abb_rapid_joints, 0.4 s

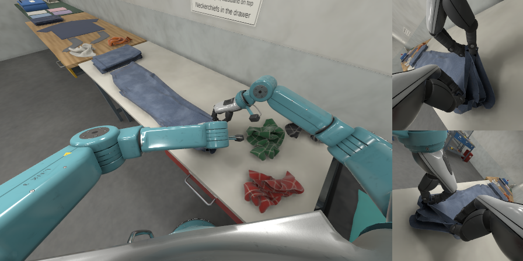R joints 53 44 -50 100 74 -66 -19, 498 -167 943, 0 0 -100, 50 87 0, 0, tips 17 45 122, 19 58 126, 4 53 123. L joints 70 -5 -91 88 28 -98 100, 441 -88 902, 0 0 -100, -98 -18 0, 0, tips 15 -43 122, 18 -56 125, 4 -54 123. Torso joints 340. Base. Head -8 52. Camera 132 -10 1389, 61 -9 -79, -14 -99 0
T_ROB_R: MoveAbsJ [53.3,43.9,-49.9,100.1,73.6,-66.4,-18.7], vmax, fine, tool0;
T_ROB_R: g_MoveTo 0.0;
T_ROB_R: Set_thumb [16.6,44.6,122.4];
T_ROB_R: Set_index [19.5,57.9,126.0];
T_ROB_R: Set_middle [3.9,52.7,123.3];
T_ROB_L: MoveAbsJ [69.9,-4.5,-91.1,88.3,28.0,-98.0,100.5], vmax, fine, tool0;
T_ROB_L: g_MoveTo 0.0;
T_ROB_L: Set_thumb [14.6,-42.9,122.2];
T_ROB_L: Set_index [17.8,-55.8,125.0];
T_ROB_L: Set_middle [3.8,-54.0,123.1];
Set_torso [340.1];
Set_base [0.0,0.0,0.0];
Set_head [-8.0,52.0];

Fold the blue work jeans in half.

T_ROB_R: MoveAbsJ [53.0,44.2,-49.8,100.4,73.5,-66.2,-18.7], vmax, fine, tool0;
T_ROB_R: Set_thumb [19.0,67.0,110.9];
T_ROB_R: Set_index [19.6,35.9,116.2];
T_ROB_R: Set_middle [4.6,46.3,120.1];
T_ROB_L: MoveAbsJ [69.0,-4.5,-91.8,87.7,27.2,-97.3,100.8], vmax, fine, tool0;
T_ROB_L: Set_thumb [18.1,-65.7,111.1];
T_ROB_L: Set_index [19.8,-35.7,115.9];
T_ROB_L: Set_middle [4.4,-49.4,120.9];
Set_base [0.0,-0.1,0.0];
